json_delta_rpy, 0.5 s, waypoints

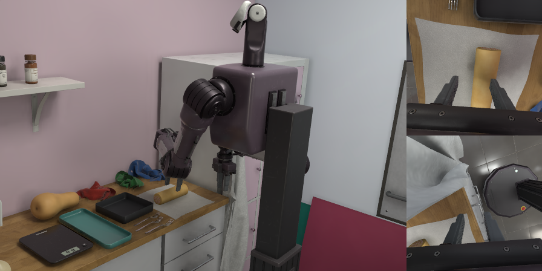R 303 -226 959, 0 0 -100, -97 24 1, 35. L 449 -62 965, 13 0 -99, 99 0 13, 56. Base. Camera -764 1255 1708, 60 -75 -27, -77 -64 6

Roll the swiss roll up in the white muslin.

{"right": {"position": {"x": 4.0, "y": 4.5, "z": -3.9}, "rotation": {"roll": 0.0, "pitch": 0.1, "yaw": 1.0}}, "left": {"position": {"x": -14.1, "y": 10.2, "z": -0.2}, "rotation": {"roll": 0.3, "pitch": 0.4, "yaw": -0.1}, "grip": 0.44}, "base": {"forward": 0.1, "left": -0.2, "turn_left": 0.0}}
